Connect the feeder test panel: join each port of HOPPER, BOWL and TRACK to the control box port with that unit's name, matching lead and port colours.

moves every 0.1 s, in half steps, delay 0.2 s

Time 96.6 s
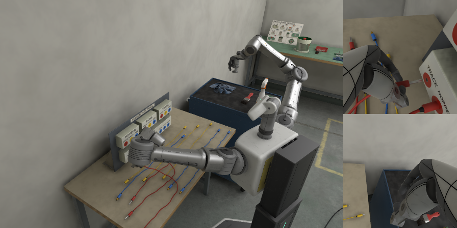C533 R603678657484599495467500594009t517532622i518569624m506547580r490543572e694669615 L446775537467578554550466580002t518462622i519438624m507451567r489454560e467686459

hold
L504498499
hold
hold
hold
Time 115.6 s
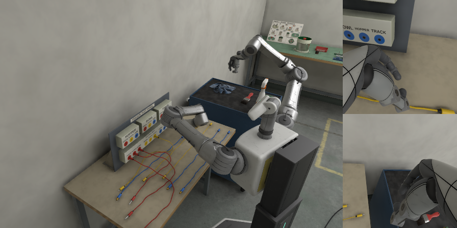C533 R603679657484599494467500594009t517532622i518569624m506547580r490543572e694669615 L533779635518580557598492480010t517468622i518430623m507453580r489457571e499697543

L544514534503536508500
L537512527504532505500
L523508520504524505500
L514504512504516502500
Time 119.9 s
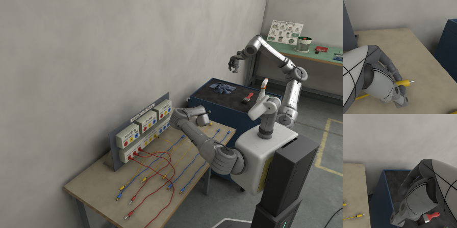C533 R603679657484598494467500594009t517532622i518569624m506547580r490543572e694669615 L549786653532581550585499447001t518461622i519436623m507453569r489455561e510705551

L448426434499466496500t500492497i501508496e468442469
L446424433499466496500t500491497i501509496e467446465
L445426436498466497500t500489496i502510495e473448465
L445426436496464495500t500488496i502512495
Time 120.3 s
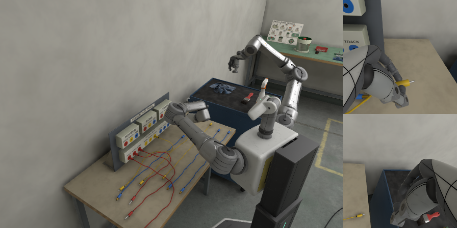C533 R603679657484598494467500594009t517532622i518569624m506547580r490543572e694669615 L539770641522580556594497467001t518461622i519436623m507452568r488453560e503692545

L447426435496464495500t500488496
L447424435498464497500t500488496i502512494
L447424435498464497500t500488496
L447428435498464497500t500488496
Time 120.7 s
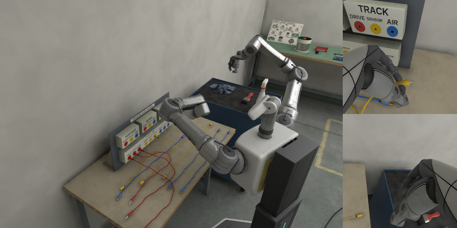C533 R603679657484598494467500594009t517532622i518569624m506547580r490543572e694669615 L527755628510580559599493492000t518461622i519437624m507452568r488453560e497681536

L444442435498464497500t500488495
L444462435498464497500t500488495
L443494433499464496500t500488495
L442526431499464496500t500488496
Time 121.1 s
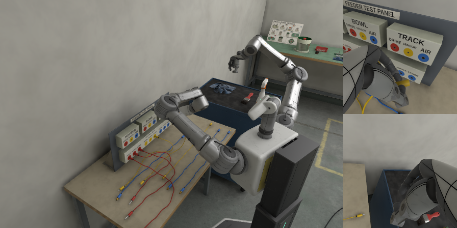C533 R603679657484598494467500594009t517532622i518569624m506547580r490543572e694669615 L515741615497580559598491517000t518461622i519437623m507452568r488453560e492671527

L438548430500464497500t500488496
L439556428500464497500t500488496
L439560428500464497500t500488495
L440560430502464496500t500488495e474530477
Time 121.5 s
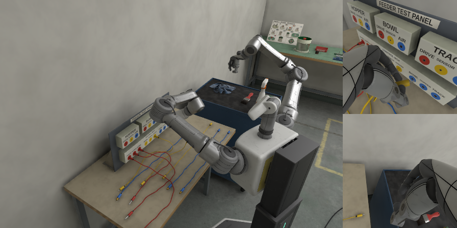C533 R603679657484598494467500594009t517532622i518569624m506547580r490543572e694669615 L503744601484580557590488542000t518461622i519437623m507452568r488453560e486673520

L440560430502464496500t500490496i502510495e474534477
L442560429500464497500t500491497i502509496
L440560430500464497500t499493498i501508497
L441558434500466497500t499495499i501505498
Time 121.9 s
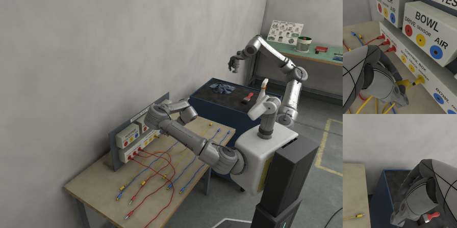C533 R603679657484598494467500594009t517532622i518569624m506547580r490543572e694669615 L489757586472580553576485564000t518461622i519437623m507452568r488453560e480680514

L443550446500470497500t499495498
L447542465500478497500t499495498
L453530488502486499500t499495498i501506497
L459518506500494500500t499495498
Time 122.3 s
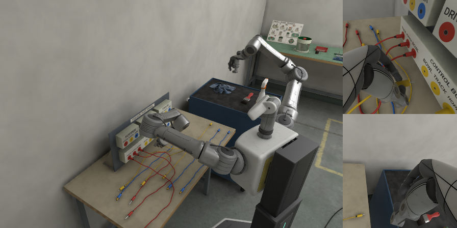C533 R603679657484598494467500594009t517532622i518569624m506547580r490543572e694669615 L476770572461581545558483580001t518461622i519436624m507452568r488453560e474688507

L471508512500498500500t499495498
L482504509t499494498
Lt499494498
L497500500t499494498
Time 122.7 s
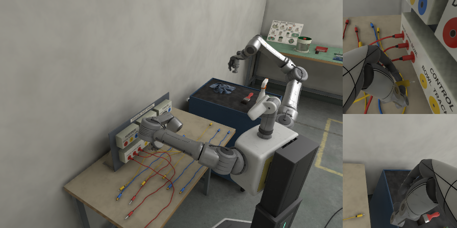C533 R603679657484599494467500594009t517532622i518569624m506547580r490543572e694669615 L467775572459581542552483584001t518462622i519437624m507452568r488453560e472691506

Lt499494498
L500498497t499494498
Lt499494498
Lt499494498
L500498500t499494498
L498498501501500502500t499494498
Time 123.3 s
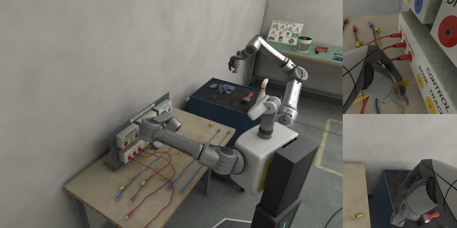C533 R603679657484599494467500594009t517532622i518569624m506547580r490543572e694669615 L466775573459581542552482584001t518462622i519437624m507452568r488453560e472692506

L497496502t499494498
L497496502501500502500t499494498
L495496504501500502500t499494498
L491498505t499494498
